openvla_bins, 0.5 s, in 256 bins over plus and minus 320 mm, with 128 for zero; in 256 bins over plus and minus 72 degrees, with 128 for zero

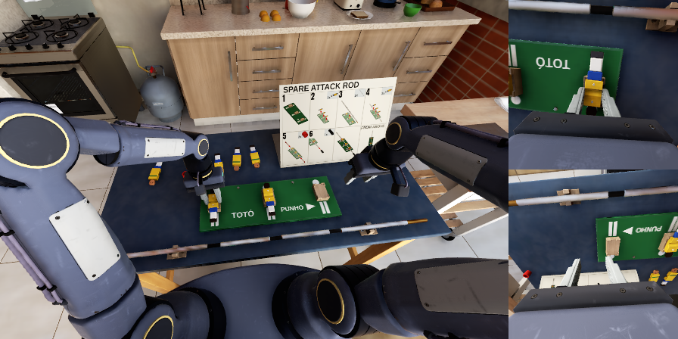R 300 27 600, -3 43 90, -99 11 -8, 46. L -137 98 680, 11 72 69, -99 15 -1, 32. Base. Camera 637, 0 -60 -80

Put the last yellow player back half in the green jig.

127 128 128 128 126 126 108 128 127 126 128 128 128 106 128 128 128
